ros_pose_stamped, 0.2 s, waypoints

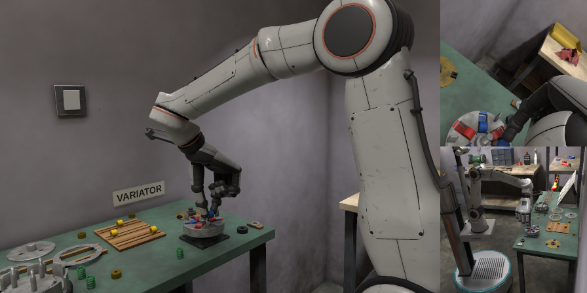R 517 -223 93, 1 2 -100, -22 -98 -2, 0, tips 31 52 178, 31 84 177, 9 62 105, -14 56 94, -30 54 88. Camera 66 444 370, 53 -84 -14, -85 -53 -3
pose: {position: {x: 0.5171, y: -0.2228, z: 0.0931}, orientation: {x: -0.994, y: 0.111, z: -0.004, w: 0.012}}
gripper: {position: 0.0000}
thumb: {thumb_x: 0.0308, thumb_y: 0.0522, thumb_z: 0.1779}
index: {index_x: 0.0306, index_y: 0.0840, index_z: 0.1766}
middle: {middle_x: 0.0085, middle_y: 0.0618, middle_z: 0.1054}
ring: {ring_x: -0.0142, ring_y: 0.0564, ring_z: 0.0945}
little: {little_x: -0.0302, little_y: 0.0536, little_z: 0.0879}

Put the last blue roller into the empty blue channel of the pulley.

pose: {position: {x: 0.5167, y: -0.2233, z: 0.0865}, orientation: {x: -0.994, y: 0.111, z: -0.002, w: 0.020}}
thumb: {thumb_x: 0.0317, thumb_y: 0.0598, thumb_z: 0.1757}
index: {index_x: 0.0299, index_y: 0.0779, index_z: 0.1750}
middle: {middle_x: 0.0085, middle_y: 0.0611, middle_z: 0.1062}
ring: {ring_x: -0.0143, ring_y: 0.0564, ring_z: 0.0945}
little: {little_x: -0.0294, little_y: 0.0539, little_z: 0.0882}
